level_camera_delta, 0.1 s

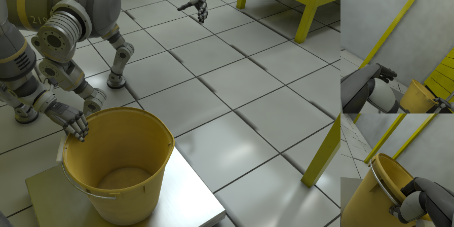R -243 627 550, 31 94 -13, 86 -34 -38, 0, tips 14 32 103, 17 43 105, 3 41 105, -10 44 102, -23 71 93. L 78 520 1074, -66 12 -74, -74 9 67, 81, tips 13 10 103, 18 -89 104, 3 -89 105, -11 -90 102, -24 -88 86. Camera 941, 0 71 71, 100 -1 0

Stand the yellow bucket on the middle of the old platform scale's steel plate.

R487503499500498500500t502523489i499484491m502489493r501496498l500503499 L500500500
